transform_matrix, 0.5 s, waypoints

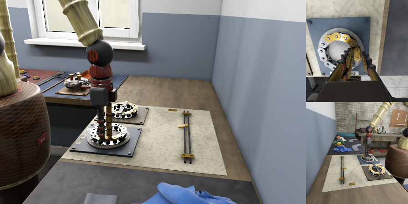R 489 -63 858, 0 1 -100, 5 -100 -1, 27. Base. Camera 749 -735 1261, -13 92 -37, 99 15 4
matrix: 0.999 0.049 -0.002 0.489 0.049 -0.999 0.010 -0.063 -0.001 -0.010 -1.000 0.858; gripper: 0.027
base: 0.000 0.000 0.000

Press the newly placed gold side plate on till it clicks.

matrix: 0.999 0.049 0.001 0.489 0.049 -0.999 0.010 -0.062 0.002 -0.010 -1.000 0.864; gripper: 0.012
